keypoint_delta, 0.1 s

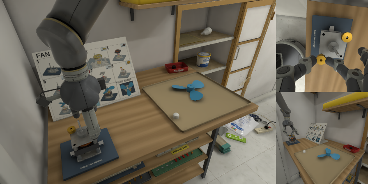R -160 360 366, 0 100 0, -46 0 89, 20, tips 0 -25 176, 30 95 176, 0 18 178, -30 95 176. Base. Camera 488, -3 55 84, 100 5 0

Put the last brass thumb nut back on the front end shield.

R499503500493500513506500486t500511497i500500500m500483493r500500500 B500500500
